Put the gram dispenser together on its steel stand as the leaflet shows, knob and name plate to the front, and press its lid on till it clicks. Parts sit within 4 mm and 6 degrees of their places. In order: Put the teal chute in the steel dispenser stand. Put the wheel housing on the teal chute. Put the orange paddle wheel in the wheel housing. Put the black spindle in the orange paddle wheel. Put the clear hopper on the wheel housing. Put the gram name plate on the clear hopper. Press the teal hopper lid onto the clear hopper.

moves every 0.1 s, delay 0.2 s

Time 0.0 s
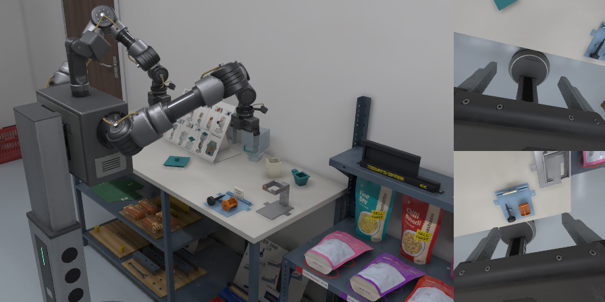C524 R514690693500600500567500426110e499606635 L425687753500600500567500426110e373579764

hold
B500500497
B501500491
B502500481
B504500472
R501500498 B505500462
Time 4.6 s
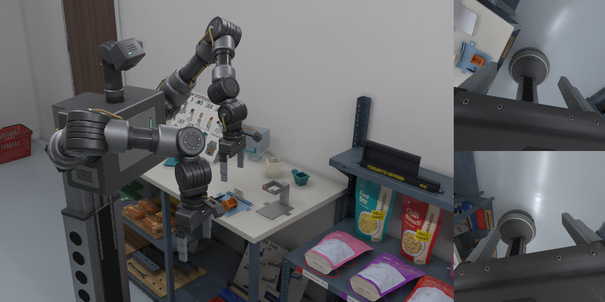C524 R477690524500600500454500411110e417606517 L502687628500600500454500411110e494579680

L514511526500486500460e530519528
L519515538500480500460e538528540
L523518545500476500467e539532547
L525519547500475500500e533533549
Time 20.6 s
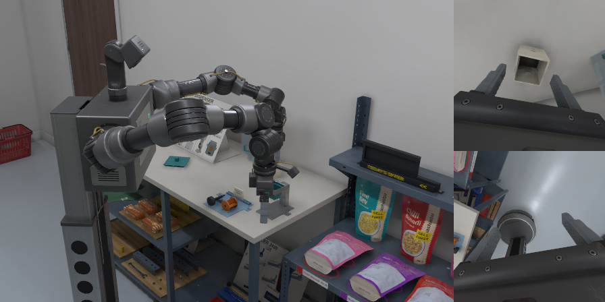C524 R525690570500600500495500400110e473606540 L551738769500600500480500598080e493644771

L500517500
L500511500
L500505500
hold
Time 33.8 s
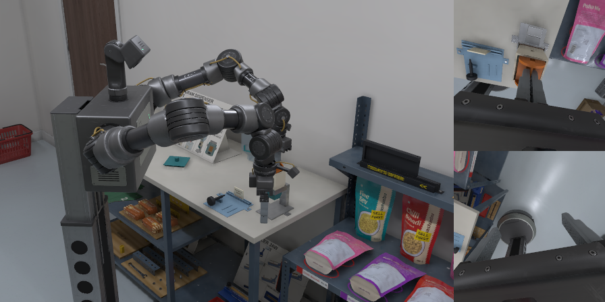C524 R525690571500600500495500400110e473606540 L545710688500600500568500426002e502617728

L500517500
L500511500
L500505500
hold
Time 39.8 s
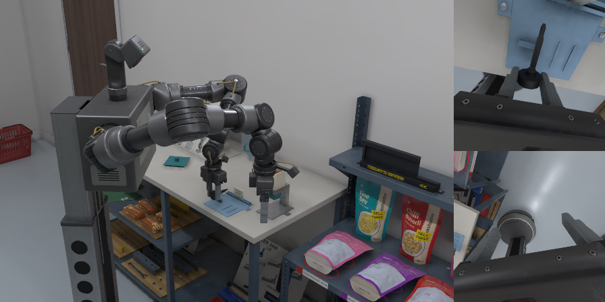C524 R525690571500600500495500400110e473606540 L485746696500600499568500427037e505646745

L540468472e500472480
L540471471e500476477
L541474470e500481473
L542482470
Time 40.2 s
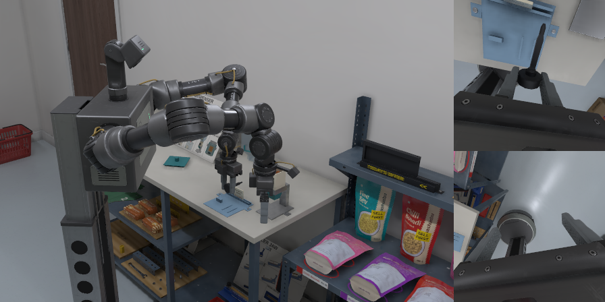C524 R525690571500600500495500400110e473606540 L500733685499600500568500426037e505633738

L541489472
L531496478
L521500486
L509501494
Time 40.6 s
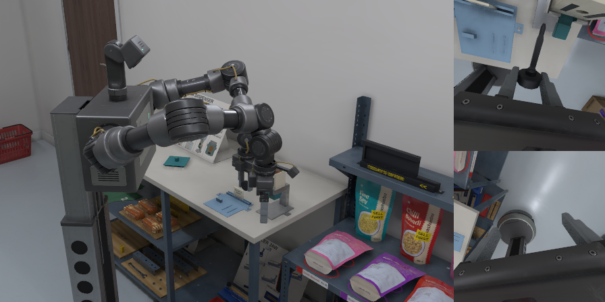C524 R525690570500600500495500400110e473606540 L517724672499600500568500426037e505628726

L502500499500500499500
hold
L500500501
hold
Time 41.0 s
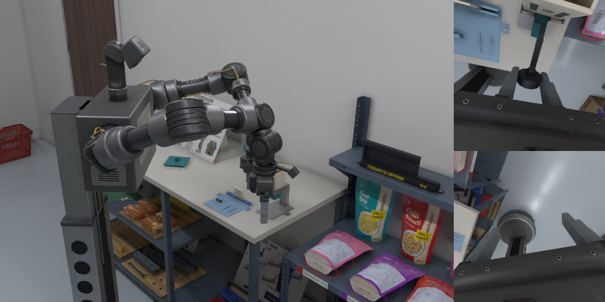C524 R525690571500600500495500400110e473606540 L523724668500600500568500426037e505629721

L502500502
L504501504
L507501507
L509500509
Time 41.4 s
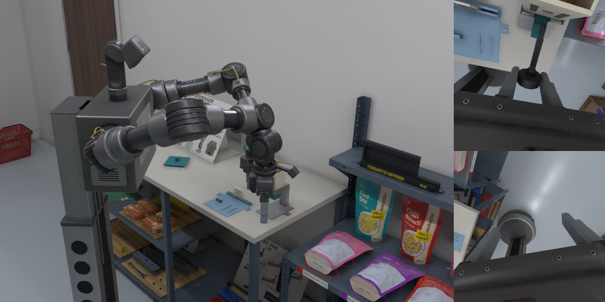C524 R525690570500600500495500400110e473606540 L523724668500600500567500426037e505629721

L510500510
L510500510
L511500511
L513499512
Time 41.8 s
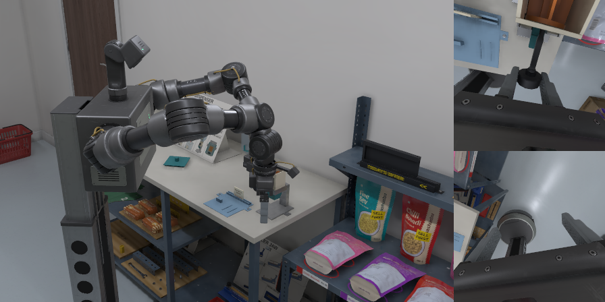C524 R525690571500600500495500400110e473606540 L527725672500600500567500426037e505629723

L515499514
L516500515
L514500513
L510500510
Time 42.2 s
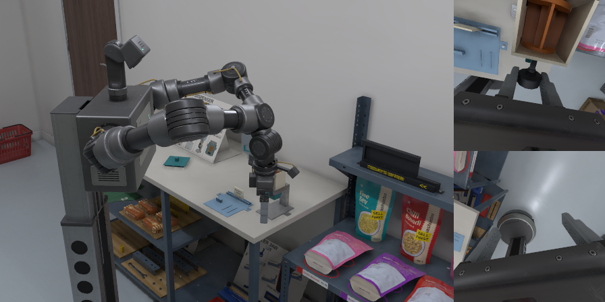C524 R525690571500600500495500400110e473606540 L532725676500600500567500426037e505629726

L506500506
hold
hold
hold
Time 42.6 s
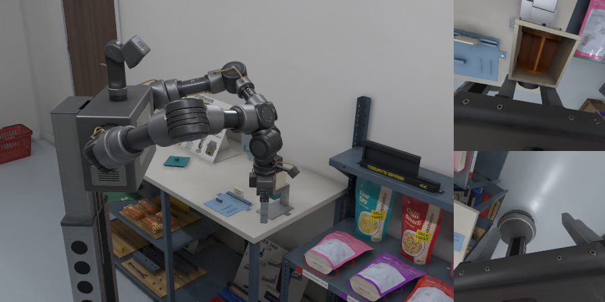C524 R525690571500600500495500400110e473606540 L537725681500600499567500426037e505629728

L500500500500500500517
hold
hold
hold
L499496500
